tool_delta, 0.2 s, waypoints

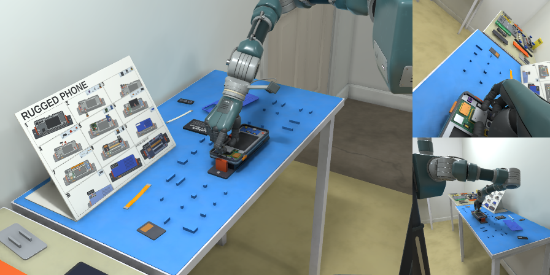R 29 755 1228, -1 100 -2, -57 -2 -82, 10, tips 18 30 106, 18 64 107, 6 45 63, -10 42 56, -22 42 51. Base. Camera 799, -2 50 86, 100 3 0

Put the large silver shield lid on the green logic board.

R500500502500500498490t500503498i501495498m500500500r500500501l501499501 B500500500
